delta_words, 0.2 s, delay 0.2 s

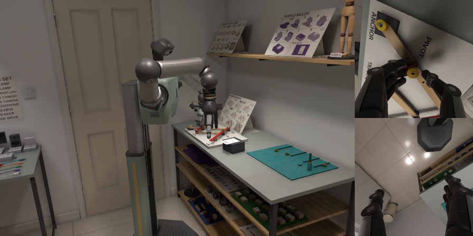R 133 426 1280, 0 100 -1, 20 1 98, 126, tips 0 -75 145, 23 74 147, 0 74 147, -23 74 147. L 182 730 2358, 0 100 0, 79 0 61, 33, tips 0 26 145, 23 -24 147, 0 -24 147, -23 -24 146. Base. Camera 800, -1 27 96, 100 5 0

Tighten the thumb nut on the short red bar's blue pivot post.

R right 0 L left 1 up 1 away 1 ccw 50 close 1t500500500i500500500m500501500r500500500 B500500500
